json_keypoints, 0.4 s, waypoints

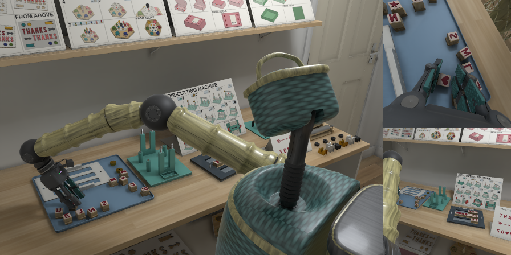R 810 102 46, -42 -33 -85, -62 78 0, 33. Camera -225 672 914, 58 -68 -45, -75 -66 3
{"arm": {"points": [860.0, 141.7, 148.0, 826.1, 81.5, 46.5, 793.5, 122.7, 46.5]}}

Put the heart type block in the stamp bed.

{"arm": {"points": [860.9, 140.8, 149.4, 816.7, 93.5, 47.9, 804.3, 109.2, 47.9]}}
